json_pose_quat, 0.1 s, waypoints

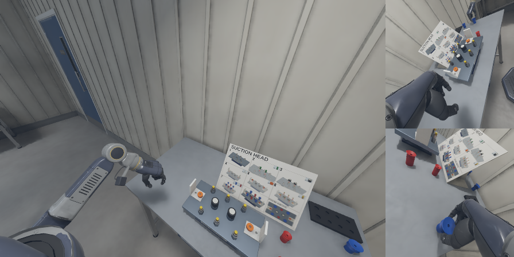R 357 -571 53, -1 0 -100, 83 56 -1, 24, tips 15 19 125, 15 73 126, 7 44 73, -10 40 64, -22 39 58. L 423 271 242, 0 0 -100, -50 87 0, 22, tips 15 -21 124, 15 -73 125, 6 -43 74, -10 -40 66, -21 -39 60. Base. Camera 119 21 766, 82 21 -54, 25 -97 0
{"right": {"position": [0.357, -0.571, 0.053], "rotation": [0.003, -0.467, -0.884, 0.002], "gripper": 0.024, "thumb": [0.015, 0.019, 0.125], "index": [0.015, 0.073, 0.126], "middle": [0.007, 0.044, 0.073], "ring": [-0.010, 0.040, 0.064], "little": [-0.022, 0.039, 0.058]}, "left": {"position": [0.423, 0.271, 0.242], "rotation": [0.001, -0.258, 0.966, 0.000], "gripper": 0.022, "thumb": [0.015, -0.021, 0.124], "index": [0.015, -0.073, 0.125], "middle": [0.006, -0.043, 0.074], "ring": [-0.010, -0.040, 0.066], "little": [-0.021, -0.039, 0.060]}, "base": [0.000, 0.000, 0.000]}

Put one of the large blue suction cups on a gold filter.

{"right": {"position": [0.357, -0.571, 0.134], "rotation": [0.002, -0.423, -0.906, 0.002], "gripper": 0.021, "thumb": [0.015, 0.021, 0.125], "index": [0.015, 0.071, 0.125], "middle": [0.007, 0.043, 0.073], "ring": [-0.010, 0.041, 0.065]}, "left": {"position": [0.423, 0.272, 0.242], "rotation": [0.002, -0.258, 0.966, -0.002]}}
